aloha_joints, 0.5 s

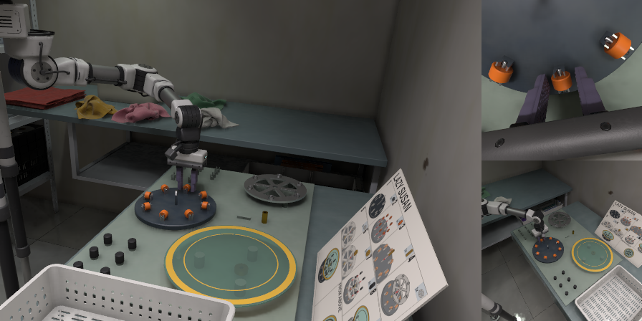R joints -26 83 100 110 100 83 41, 639 -231 50, 0 0 -100, -80 60 0, 32. Torso joints 640. Base. Camera 313 -1303 579, 40 84 -36, 91 -40 7
[-0.445, 1.449, 1.738, 1.920, 1.744, 1.456, 0.724, 0.29, 0.640, 0.000, 0.000, 0.000]

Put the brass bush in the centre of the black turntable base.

[-0.452, 1.510, 1.640, 1.950, 1.654, 1.528, 0.717, 0.29, 0.638, 0.000, 0.000, 0.000]
